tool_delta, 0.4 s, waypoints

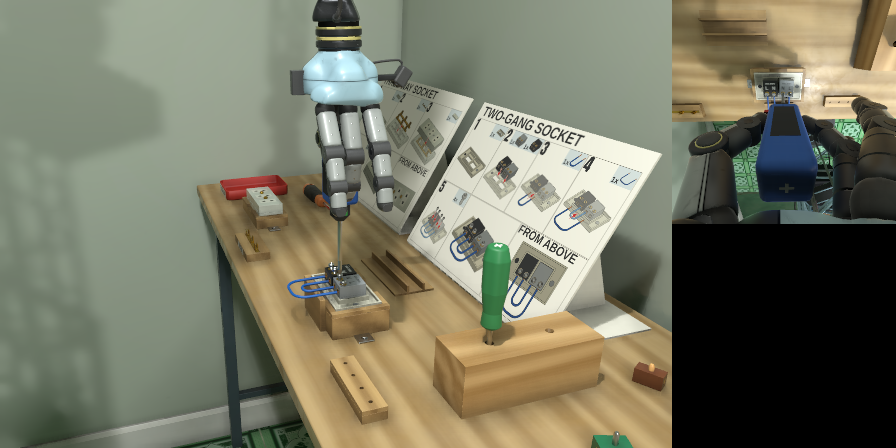R 6 244 826, 1 100 -3, 28 -3 -96, 35, tips 0 -30 175, 30 94 176, 0 28 177, -30 95 176. Camera 459, 0 35 94, 100 0 0

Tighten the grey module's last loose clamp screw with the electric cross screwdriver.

R499500511500500500486t500525491i500500500m500460482r500500500
